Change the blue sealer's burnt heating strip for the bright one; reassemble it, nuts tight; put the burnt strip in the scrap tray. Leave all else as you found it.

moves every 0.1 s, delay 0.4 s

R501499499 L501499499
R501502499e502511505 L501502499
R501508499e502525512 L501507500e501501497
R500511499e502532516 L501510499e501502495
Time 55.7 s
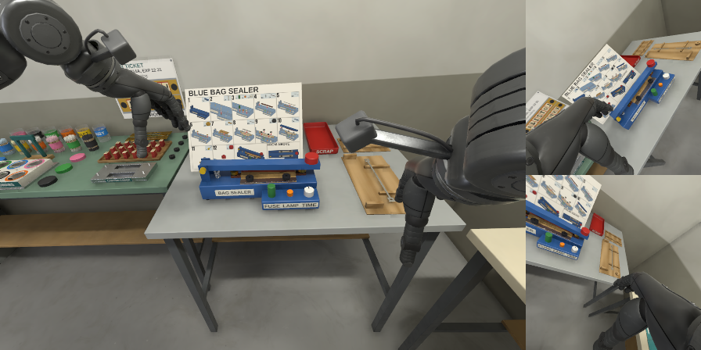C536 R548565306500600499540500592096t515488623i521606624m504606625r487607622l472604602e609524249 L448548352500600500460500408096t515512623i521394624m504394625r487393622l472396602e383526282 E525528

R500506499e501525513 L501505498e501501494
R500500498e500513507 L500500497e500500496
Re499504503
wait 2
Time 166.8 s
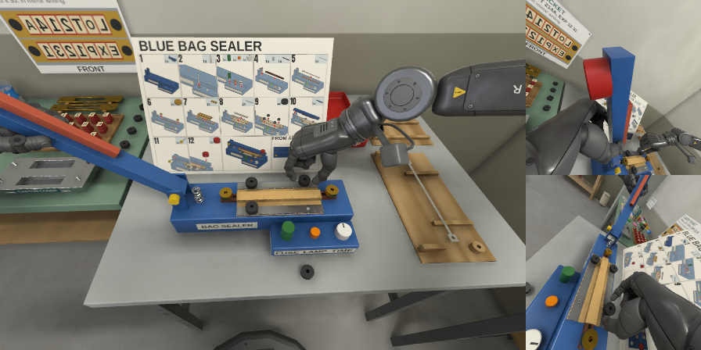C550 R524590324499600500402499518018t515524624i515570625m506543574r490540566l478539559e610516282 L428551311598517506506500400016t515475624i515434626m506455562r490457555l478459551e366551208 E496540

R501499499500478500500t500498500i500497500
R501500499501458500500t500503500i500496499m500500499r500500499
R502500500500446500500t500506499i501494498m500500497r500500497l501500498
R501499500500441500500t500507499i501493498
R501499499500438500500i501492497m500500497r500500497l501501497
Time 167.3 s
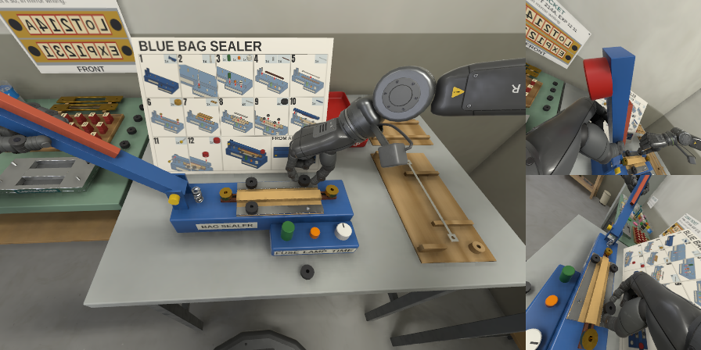C550 R524590324500600500401500517012t515527624i515565626m506544574r490540566l478539559e609516283 L428551311598517506506500400016t515475624i515434626m506455562r490457555l478459551e366551208 E496540

R501499498500437500500t500506498i501491497m500500497r500500497e452508531
R501499498500437499500t500508498i502490497m500500497r500500497l501501498
R501499499501437499500m500500497r500500497l500500498
R502499499501437499500m500500497r500500497l500500498
R502499499501437499500t499510497i501490497m500500497l500500498e456485508
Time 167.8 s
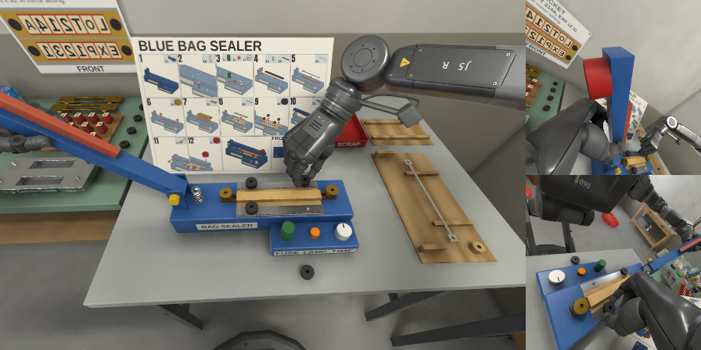C550 R523590324500600500427500432009t516529624i515564625m506544571r490540563l479539557e599529297 L428551311598517506506500400016t515475624i515434626m506455562r490457555l478459551e366551208 E496540

R501499499501437499500m500500497r500501497l500501498e459470500
R501498499501438499500e463466495
R502499499501438499500i501489497m500501497l500501498
R501499500501437499500e488480493
R501499499501437499500r499501499e495473488
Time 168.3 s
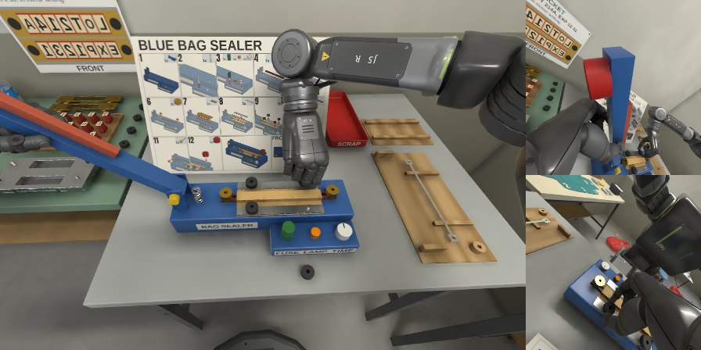C550 R524590324499600500531500405009t516529624i516563625m507544567r490540559l479540554e576529306 L428551311598517506506500400016t515475624i515434626m506455562r490457555l478459551e366551208 E496540

R501499499501437500500
R501499499501437500500e517482488
R501499499501437500500r500502499
R501499499501436500500
R501499498501438501500
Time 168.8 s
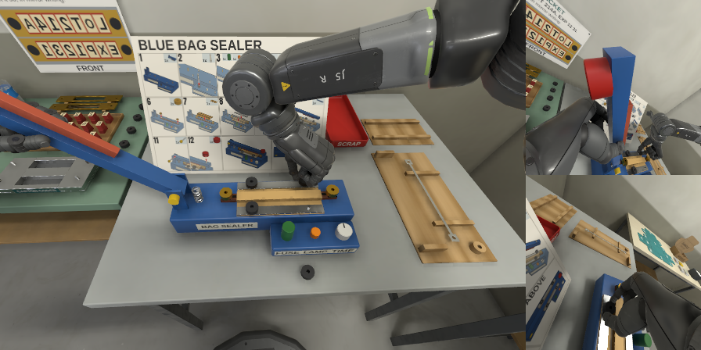C550 R524590324500600499599500486009t516530624i515564625m507545563r490541557l478541551e566515302 L428551311598517506506500400016t515475624i515434626m506455562r490457555l478459551e366551208 E496540

R501499498501438501500
R501499498501437501500
R501498498501440500500
R501499498501445500500
R501499498500449501500
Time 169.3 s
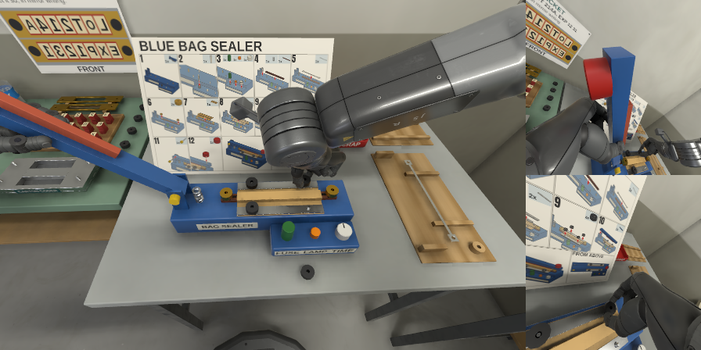C550 R524590324500600500556500583009t515530624i515563625m507545563r490543556l478541551e582511297 L428551311598517506506500400016t515475624i515434626m506455562r490457555l478459551e366551208 E496540

R501499498500456501500e531514480
R501498498501461501500
R501498499500465501500
R501496499500476501500
R501495499t502509498
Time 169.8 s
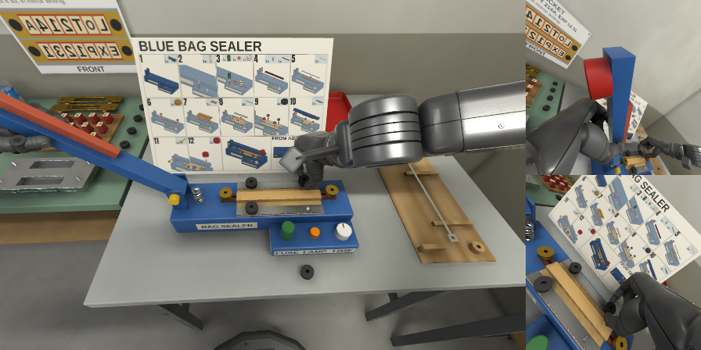C550 R524590324501600500451501587009t514530624i515563625m507545563r490543556l478541551e612522284 L428551311598517506506500400016t515475624i515434626m506455562r490457555l478459551e366551208 E496540

hold
hold
hold
R509489501500502500500
R518481503500505500500e511495485
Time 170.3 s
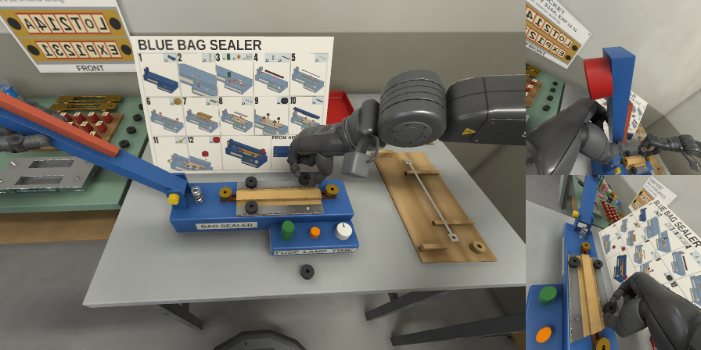C550 R523589324500600500420500559009t514530624i515563625m507545563r490543556l478541551e615524282 L428551311598517506506500400016t515475624i515434626m506455562r490457555l478459551e366551208 E496540

R535483508500510501500e520502476
R549493511500514501500e526511470
R556506513500515500500e525518471
R551516513500515499500
R536532509500514500500
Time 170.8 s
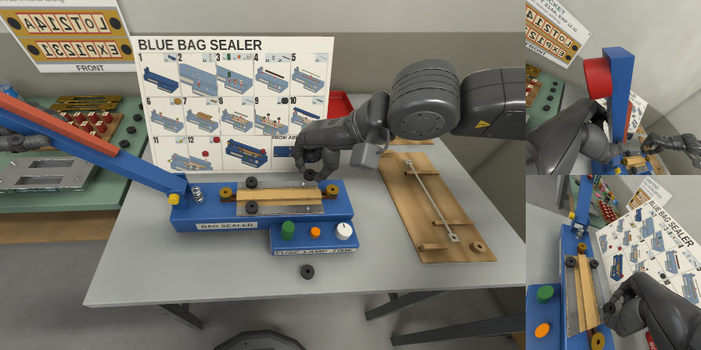C550 R528584325500600500423500563009t515529624i515563625m507545563r490543556l478541551e620524276 L428551311598517506506500400016t515475624i515434626m506455562r490457555l478459551e366551208 E496540

R521545504500511500500e508526497
R508544501500506500500
R502534500
R500521500
R500512499
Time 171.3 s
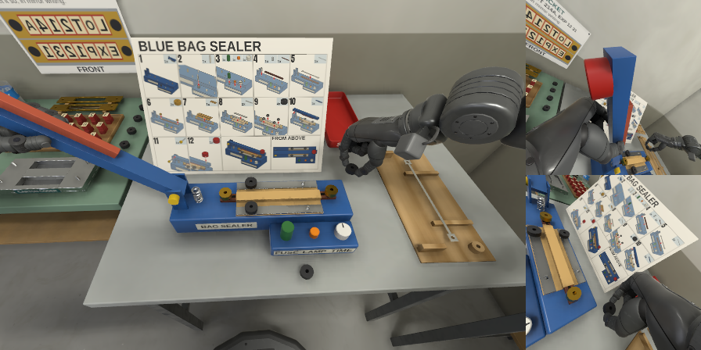C550 R550591332499600500440499580009t515529624i515563625m507545563r490543556l478541551e629533267 L428551312598517506506500400016t515475624i515434626m506455562r490457555l478459551e366551208 E496540

hold
R500500499
hold
hold
Rt501505499i501495499
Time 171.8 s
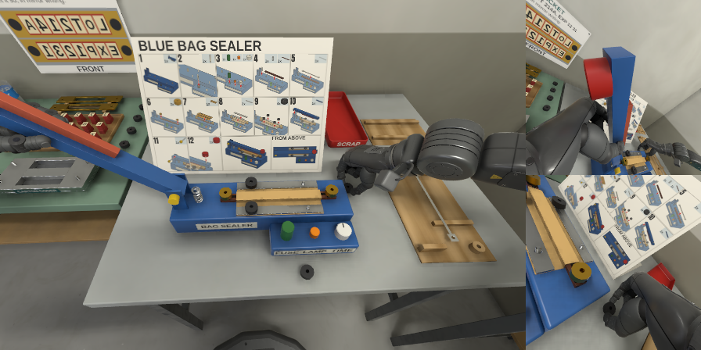C550 R552607332500600500444500583009t515529624i515563625m507545563r490543556l478541551e630539268 L428551311598517506506500400016t515475624i515434626m506455562r490457555l478459551e366551208 E496540

Rt499500500i500499500
Rt500499500i500501500
Rt500498500i500501500
Rt500498500i500502500
Rt500497500i500503500
Ri500504500m500500501
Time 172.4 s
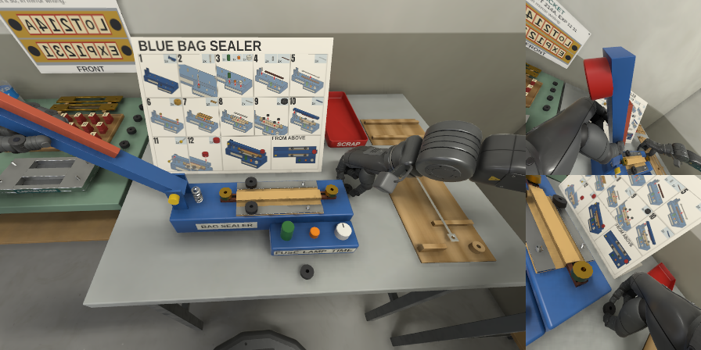C550 R552607332500600500444500583011t515528624i515564625m507545563r490543556l478541551e630539268 L428551311598517506506500400016t515475624i515434626m506455562r490457555l478459551e366551208 E496540

Rm500499505r500499502l501498503
Ri500502500m500498507r500498506l501498505
Ri500501500m500498508r500498505l500499504
R501492499i500501500m500500503r500497504l500499502
R501478499m500500502r500498503l500500502
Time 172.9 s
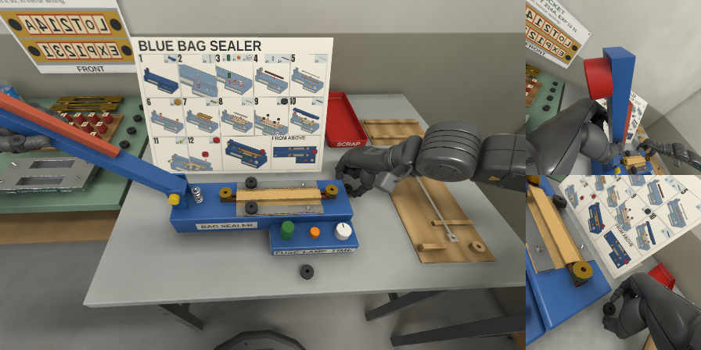C550 R552607332500600500444500583017t515525624i515568625m507544564r490543556l478541551e630539268 L428551311598517506506500400016t515475624i515434626m506455562r490457555l478459551e366551208 E496540

R500466499500507500500m500500502r500499503
R499462499500519500500
R497464498500532499500m500500502r500500502l500500502
R494471497499543499500r500500502
R490477495500550500500m499501501r500501501
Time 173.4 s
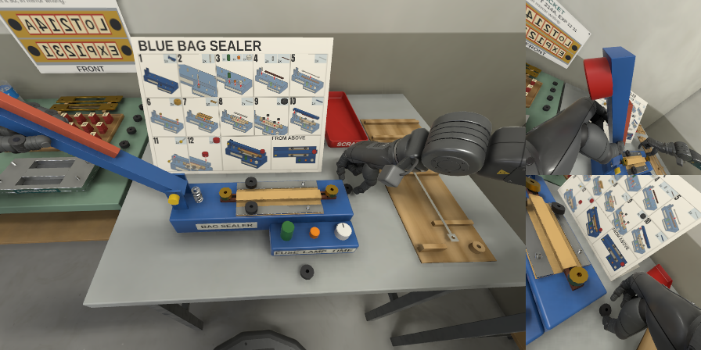C550 R552602332499600500445499584017t515524624i515570625m507543571r490539563l478539556e630539267 L428551311598517506506500400016t515475624i515434626m506455562r490457555l478459551e366551208 E496540

R485482493500554500500m499501501r500501501l501500501e455463542
R481485492500555500500e442461545
R478490491499556500500e434466544
R476495489499556500500e431475539
R476499488499556499500e429474529
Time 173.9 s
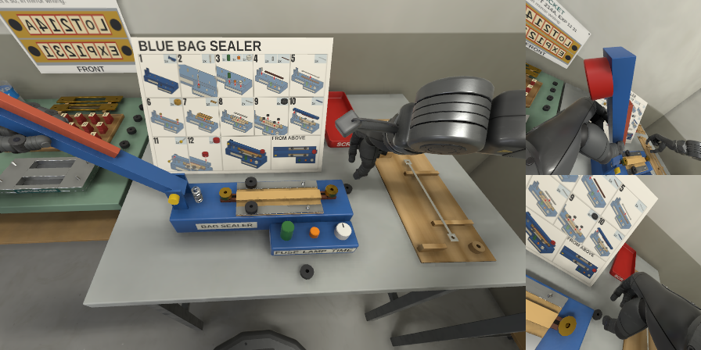C550 R548586330499600500521500598017t515524624i515570625m506543573r490540565l478539559e618525279 L428551311598517506506500400016t515475624i515434626m506455562r490457555l478459551e366551208 E496540

R476500488499556499500e431475519
R476499489499557500500e438479511
R477499488500557501500e450491509
R477499489500556500500e463501509
R477500489499556500500e474512512
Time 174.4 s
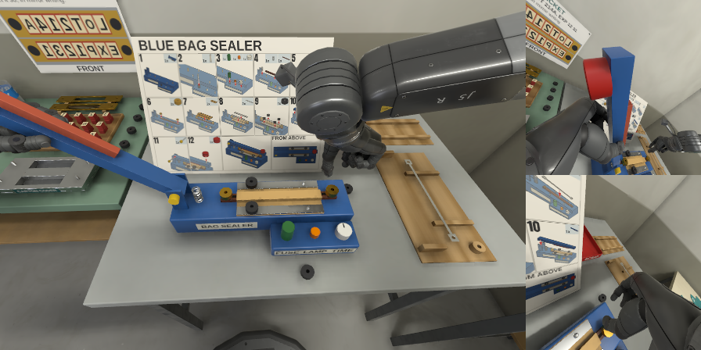C550 R538583325500600500590500544017t515524624i515570626m506543574r490540566l479539559e591512294 L428551311598517506506500400016t515475624i515434626m506455562r490457555l478459551e366551208 E496540

R477500489499556501500e487515511
R477500488500557501500e494511507
R477499488500556501500e500505503
R476499488500556501500e508502500
R477499489500556501500e514498497
